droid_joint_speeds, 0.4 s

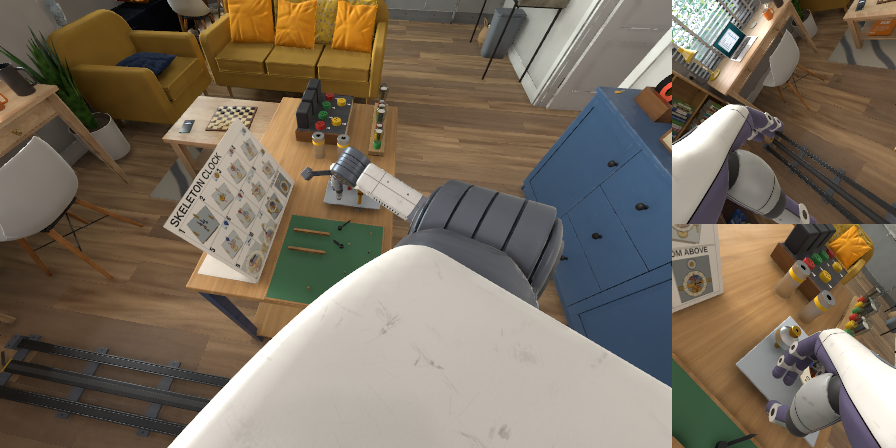R joints -13 39 12 111 13 -76 49, 432 -494 127, 0 0 -100, 71 -70 0, 24, tips 15 27 124, 24 66 125, 6 67 125, -10 40 66, -21 39 60. L joints 95 43 -68 113 68 -98 64, 539 151 493, 0 0 -100, -100 0 0, 96, tips 15 12 123, 21 -106 124, 4 -106 125, -13 -107 122, -28 -104 102. Torso joints 836. Base. Head -52 55. Camera 95 -57 737, 36 -45 -82, -78 -62 0

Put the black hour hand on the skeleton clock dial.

[-0.38, 0.22, 0.11, 0.10, 0.48, 0.50, -0.48, 0.75, 0.000, 0.000, 0.000, 0.000, 0.000, 0.000, 0.000, 0.000, 0.000, 0.000, 0.000, 0.000, 0.000, 0.000, 0.000, 0.00, 0.00, 0.00, 0.00, 0.00, 0.00, 0.00, 0.00, 0.000, 0.000, 0.000, 0.000, 0.000, 0.000, 0.000, 0.000, 0.000, 0.000, 0.000, 0.000, 0.000, 0.000, 0.000, 0.002, 0.000, 0.000, 0.000, 0.00, 0.00]
